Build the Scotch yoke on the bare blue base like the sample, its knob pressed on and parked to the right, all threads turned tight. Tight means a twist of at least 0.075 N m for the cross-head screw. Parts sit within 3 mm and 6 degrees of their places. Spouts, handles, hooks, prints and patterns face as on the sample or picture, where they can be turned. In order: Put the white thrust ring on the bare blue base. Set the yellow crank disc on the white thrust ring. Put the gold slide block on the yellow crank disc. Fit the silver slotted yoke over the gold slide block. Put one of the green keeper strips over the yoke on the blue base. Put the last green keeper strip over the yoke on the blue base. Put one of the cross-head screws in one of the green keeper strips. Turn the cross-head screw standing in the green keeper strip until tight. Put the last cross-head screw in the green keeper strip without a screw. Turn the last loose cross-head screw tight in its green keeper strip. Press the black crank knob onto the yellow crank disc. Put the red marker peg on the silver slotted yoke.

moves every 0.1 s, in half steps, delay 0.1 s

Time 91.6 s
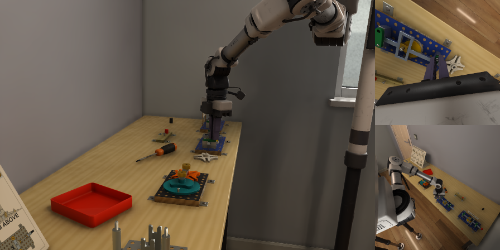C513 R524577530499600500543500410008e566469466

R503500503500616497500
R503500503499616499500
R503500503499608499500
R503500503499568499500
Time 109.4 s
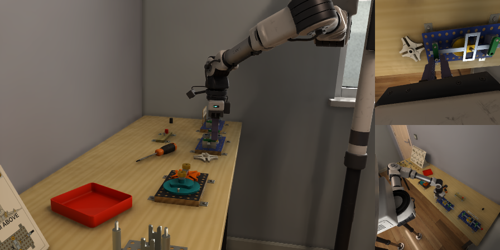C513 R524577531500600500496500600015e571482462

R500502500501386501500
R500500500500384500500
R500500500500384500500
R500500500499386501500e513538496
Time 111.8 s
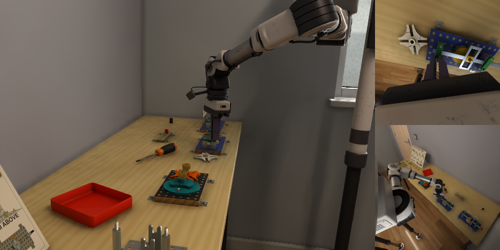C513 R524577531500600500471500596008e571483461

R499500501500614500500
R500500503500614500500e493480507
R500500503500616500500
R499500504501616499500
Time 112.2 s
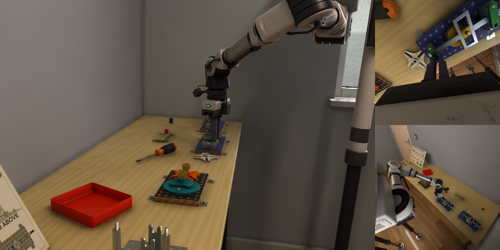C513 R524577530500600500560500580008e569477463

R499500504501616499500
R499500504501616499500
R500500506501616499500
R501500504500614497500
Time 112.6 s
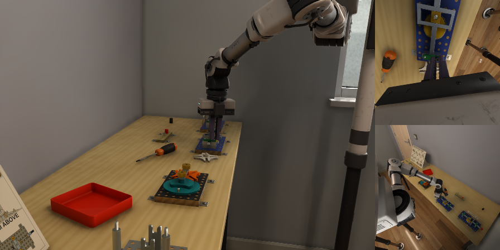C513 R524577530500600500600500510008e567472465

R501500504500614497500
R501500504500616497500e492488509
R501500504500616497500
R501500504500614497500
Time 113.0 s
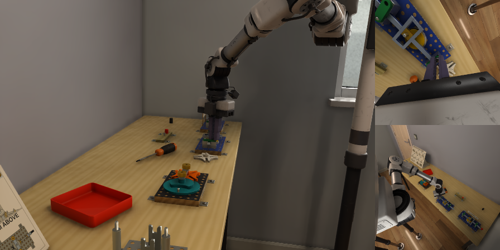C513 R524578530499600500574500433008e565469467

R503500503500614497500
R503500503500616497500
R503500503500616497500
R503500503499616499500
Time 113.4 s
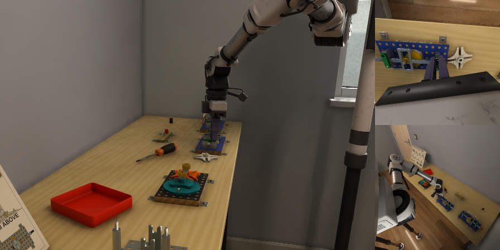C513 R524578530499600500501500400008e564465469

R503500503499608499500
R503500503499568499500
R501500501499526499500
hold
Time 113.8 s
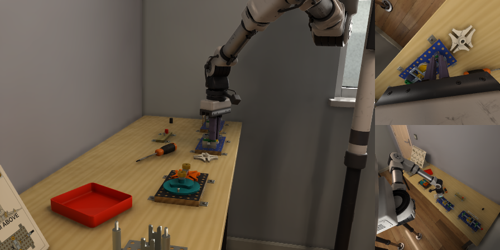C513 R524578531500600500436500423008e563463470

hold
R501500501500498500510
R501500501500496500507
R501500501500494500500
R501500501500494500500
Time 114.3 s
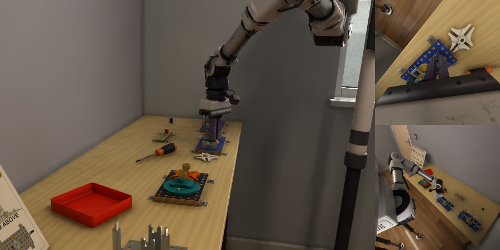C513 R524578531500600500435500424008e563463470

R501500501500494500500
R501500499500486500500e503508497
R500500500500450500500
R500500500500410500500
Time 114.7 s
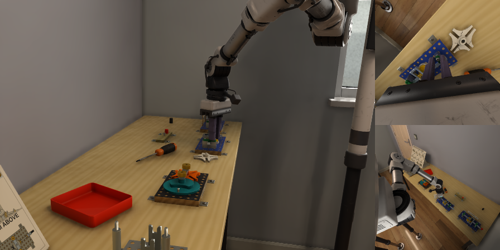C513 R524578531500600500440500420015e563463470

R500500500500390500500
R500500500500386500500
R500500500501386501500e510518487
R500500500501384501500
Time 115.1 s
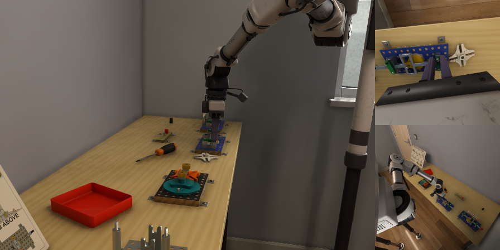C513 R524578531500600500507500400015e564465469

R500500500500384500500
R500500500499386501500
R500500500499386501500
R500500500501384501500
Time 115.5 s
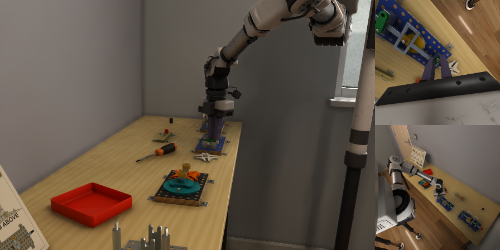C513 R524577531500600500578500438015e565469467

R500500500501384501500e511522489
R500500500500384500500
R500500500500386500500
R500500500499386501500
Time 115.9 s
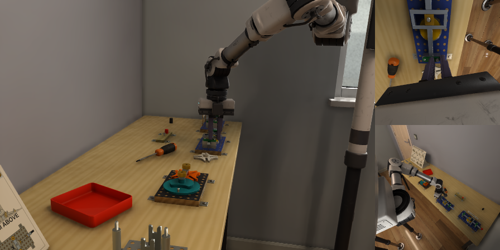C513 R524577531500600500599500516015e567473465

R500500500500386503500
R500500500501384501500e514526488
R501500499500384500500
R500500500500384500500
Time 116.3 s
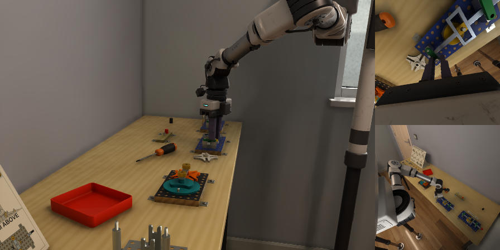C513 R524577531500600500555500583015e569477463

R500500500499386501500
R500502500499386501500e511530491
R500500500499386501500
R500500500501384501500
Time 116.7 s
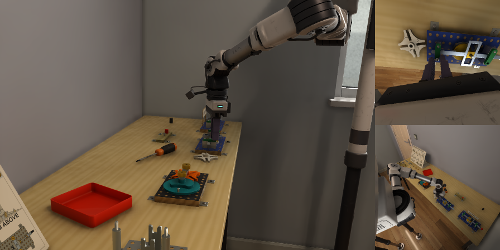C513 R524577531500600500476500597015e571483462

R500502500501384501500
R500502500500384500500
R500500500499386501500e513538496
R500500500499394501500
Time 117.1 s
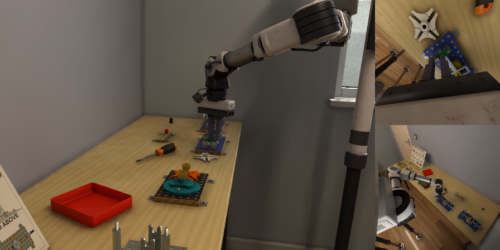C513 R524578531500600500417500556015e573489460

R500500500500430500500
hold
R500500500500496500500
hold
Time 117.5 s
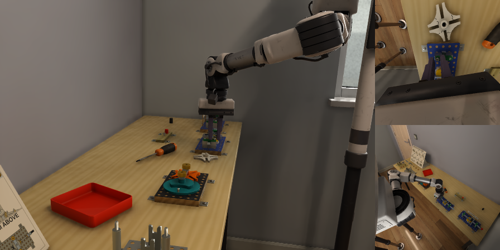C513 R524577531500600500400500498015e575494460

R501500501500500500485
R500500500500502500500
R500500500500504500500
R500500500500506500500
R500500500500506500500
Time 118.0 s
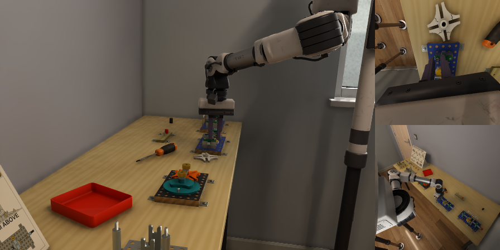C513 R524577531500600500400500499015e575494460

hold
R503500500500512500500
R501500501500550500500
R501500501499590499500
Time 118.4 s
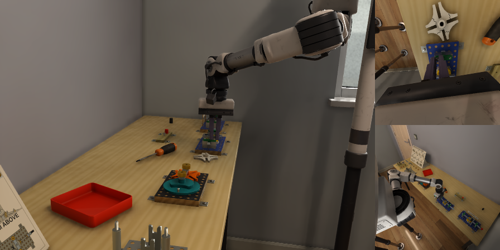C513 R524577531500600500400500508008e575493460

R500500500500610497500
R500500500500614497500
R500500500501614499500
R500500500500616500500
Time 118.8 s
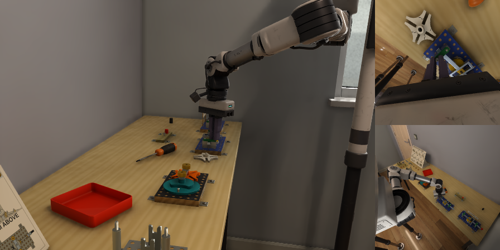C513 R524577531500600500435500576008e572487461

R500500500499616499500
R499500501499616499500
R499500501499614499500e489480509
R499500501500614500500
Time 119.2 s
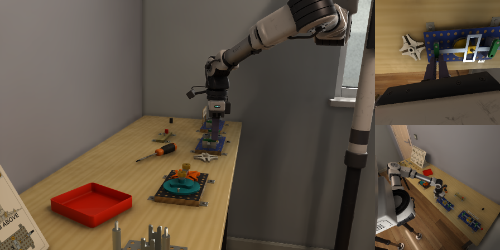C513 R524578530500600500502500600008e570480462

R500500503501616499500
R500500503499618499500
R500500503499616499500
R499500504499616499500
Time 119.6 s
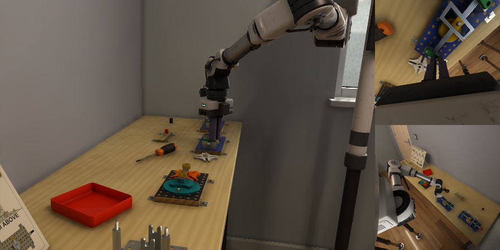C513 R524578530500600500581500558008e569476464

R500500503501616499500
R501500504501618499500
R501500504499616499500
R501500504499616499500
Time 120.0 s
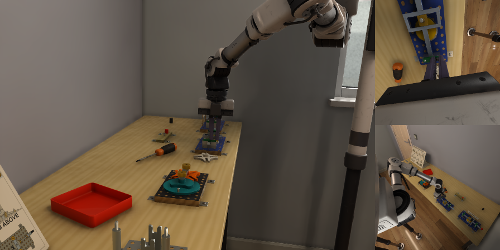C513 R524578530500600500598500480008e567471465

R501500504500616497500
R501500504500616497500
R501500504500616497500
R501500504500616497500
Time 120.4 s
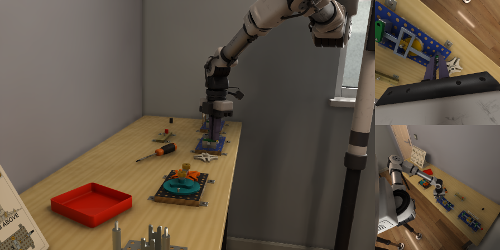C513 R524578530500600500560500420008e565467468

R503500503499616499500
R503500503499616499500
R503500503499616499500
R503500503499608499500
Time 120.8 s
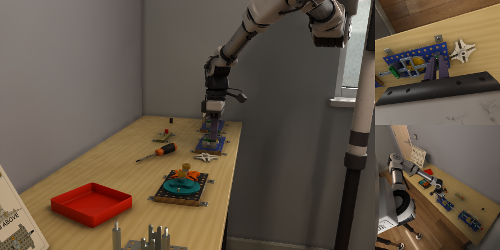C513 R524578530500600500481500402008e564464470

R503500503499570499500
R501500501500530500500
hold
R501500501500500500500
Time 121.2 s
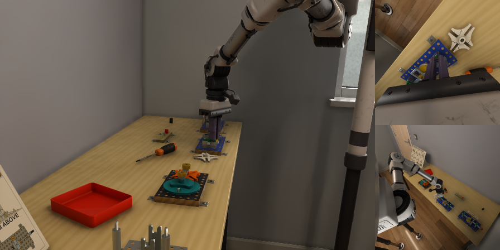C513 R524578531500600500434500425008e563462471

R501500501500500500500
R501500501500514500500
R501500501500526500500
R501500501500522500500
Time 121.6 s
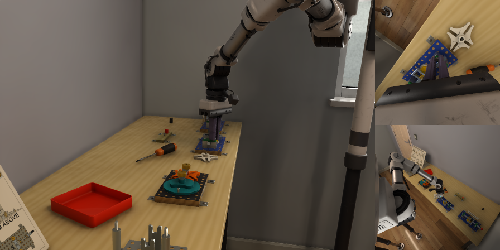C513 R524578531500600500429500429008e563462471

hold
hold
R501500501499508499500
R501500501499516499500
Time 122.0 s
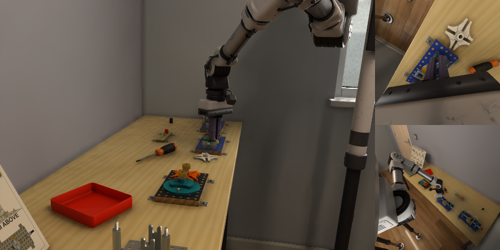C513 R524578531500600500424500435008e563462471

R501500501500514500500
hold
hold
R501500501500498500510
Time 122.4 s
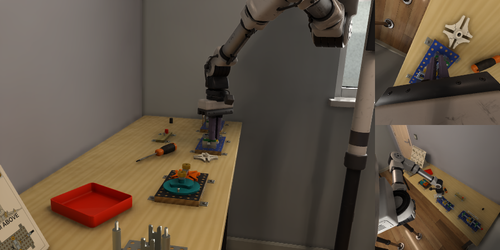C513 R524578531500600500419500441008e562462471

R501500501500496500507
R501500501500494500500e501506493
R501500501500494500500
R501500501500494500500
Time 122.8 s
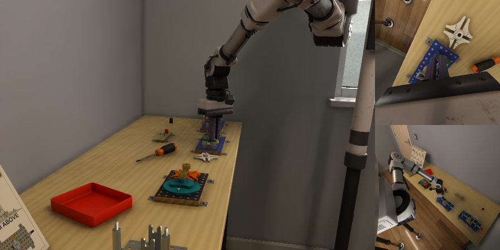C513 R524578531500600500420500439012e562462471

R500500500500486500500
R500500500500452500500
R500500497500412500500
R499500499501392501500
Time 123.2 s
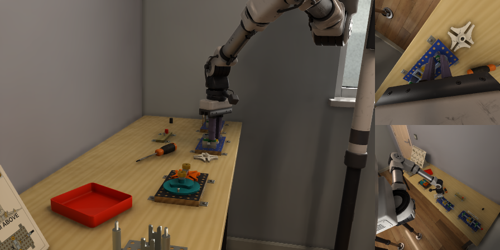C513 R524578531500600500437500422015e562463470

R500500500501390501500
R501500501500390500500
R500500500500388500500
R500500500499388501500e507518490
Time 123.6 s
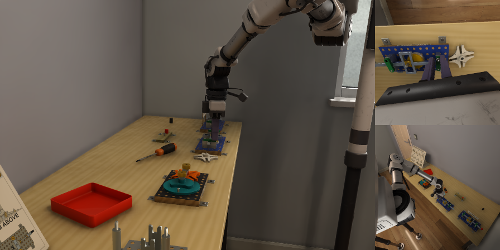C513 R524578531500600500512500401015e564465469

R500500500499388501500
R500500500500388500500
R500500500501388501500
R500500500501390501500
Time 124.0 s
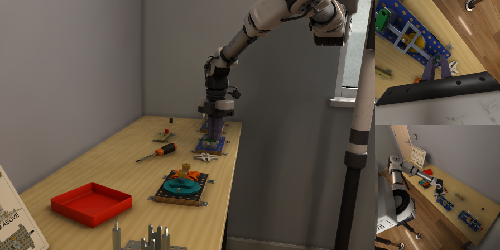C513 R524577531500600500580500440015e565469467

R500500500501390501500
R500500500500388500500
R500500500500388500500
R500500500499388501500e507526493
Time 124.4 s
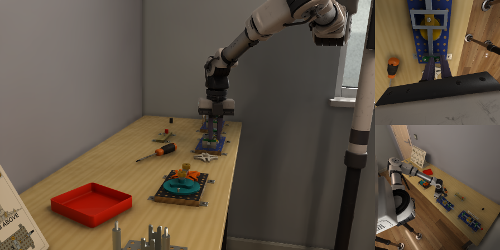C513 R524577531500600500599500516015e566472465

R500500500499390501500
R500500500501390501500
R501500499501388501500
R500500500500388500500
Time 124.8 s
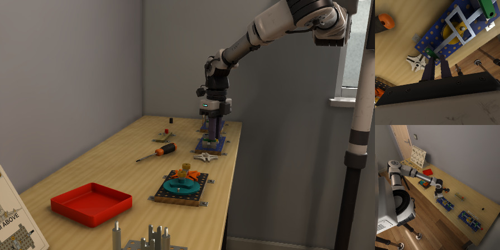C513 R524577531500600500557500582015e568477463

R500500500500388500500
R500502500499388501500
R500502500499390501500
R500500500499390501500e511528491
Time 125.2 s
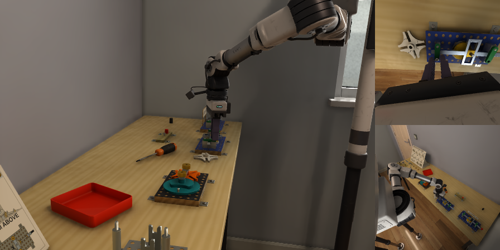C513 R524578531500600500481500598016e570481462

R499500499500388500500
R497500497499388501500
R499502499499388501500
R500500500500388503500
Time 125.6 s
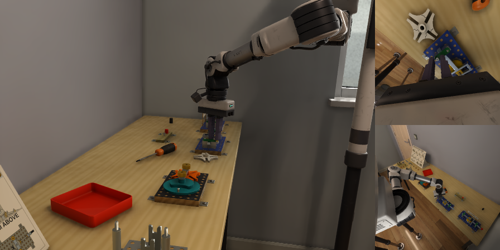C513 R524577531500600500416500554015e572487461

R500500500501396501500
R500500500500434500500
R500500500500474500500
hold
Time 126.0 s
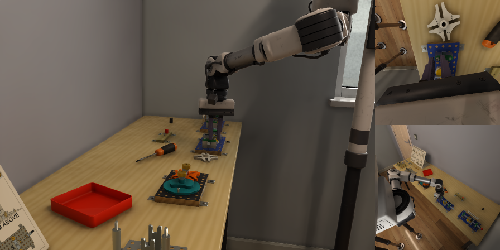C513 R524577531500600500400500498015e575492460

R500500500500500500500
R500500500500500500485
R500500500500502500500
R500500500500504500500
R500500500500506500500
R500500500500506500500
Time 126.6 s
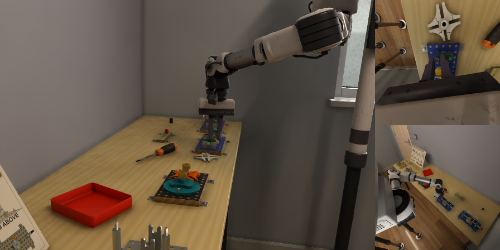C513 R524577531500600500400500498015e575492460

hold
R501500501499512499500
R501500501499550499500
R501500501500590500500
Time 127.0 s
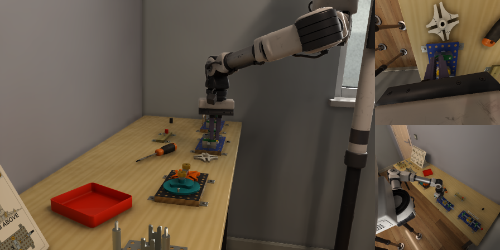C513 R524577531500600500400500504008e574492460

R500500500501610499500e493472502
R500500500500614497500
R500500500499616499500
R500500500500618500500
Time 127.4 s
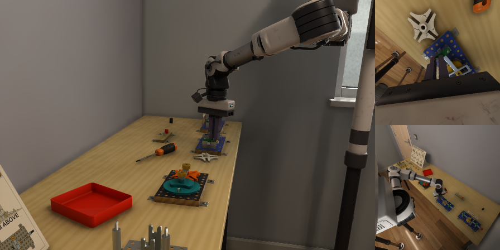C513 R524577531500600500426500568008e572486461

R500502500501618499500
R500502503501618499500
R499502501500616500500e493478504
R500502503500616500500
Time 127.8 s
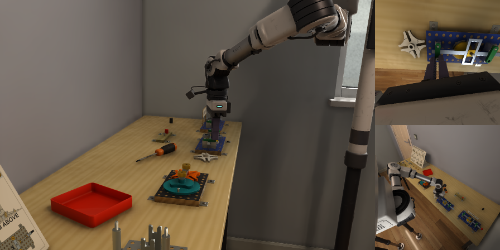C513 R524577530500600500501500600008e570480462

R500502503501618499500
R500502503500618497500
R500502503500616497500
R501502501500616500500e494484506
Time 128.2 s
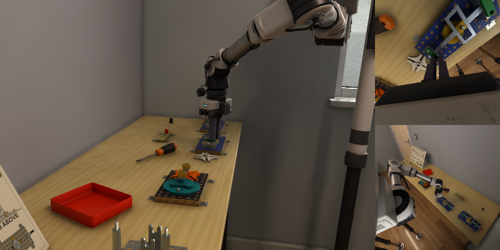C513 R524577531500600500574500567008e568475464

R503502500500618500500
R503502500499618499500
R501502499500616497500
R501502499500616497500e496486504
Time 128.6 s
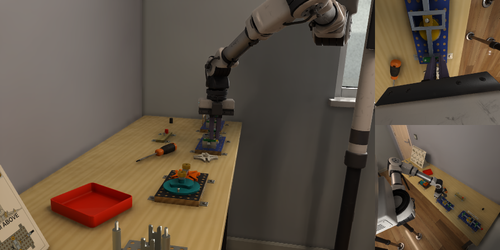C513 R524577531499600500600501490008e566471466

R499502499500616500500
R500502500499618499500
R500502500499618499500
R499502501500618500500
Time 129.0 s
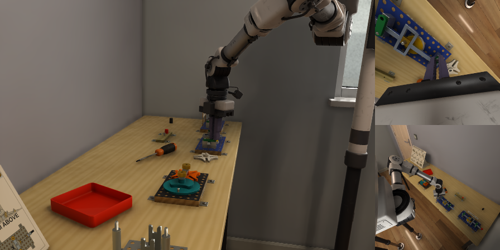C513 R524577531500600500560500420008e565467467

R499502501500616500500
R499502501500616500500e494492509
R500502503500616497500
R500502503500610497500
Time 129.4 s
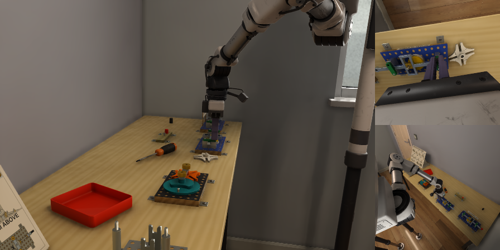C513 R524577530500600500482500402008e563464469

R500502503500572500500
hold
hold
hold
